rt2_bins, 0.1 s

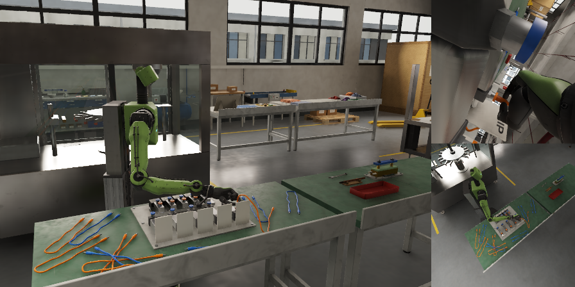R 581 -485 940, 67 -71 -22, 72 69 -2, 2, tips 17 36 106, 18 61 109, 7 45 62, -10 43 56. Base. Camera 426 -2032 1629, 3 97 -24, 100 -2 1

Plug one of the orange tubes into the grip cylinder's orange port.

0 128 128 128 128 128 128 225 128 124 129 128 131 127 128 127 131 128 126 131 128 128 128
